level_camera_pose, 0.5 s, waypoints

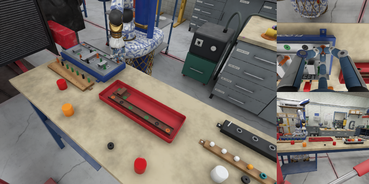R -104 577 866, -1 100 0, 39 0 -92, 6, tips 0 -10 146, 9 6 145, -11 6 146. Base. Camera 611, 3 71 70, 100 -5 0
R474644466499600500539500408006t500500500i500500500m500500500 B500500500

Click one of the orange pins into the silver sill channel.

R474642466500600500540500408010t500497501i502500501m498500501
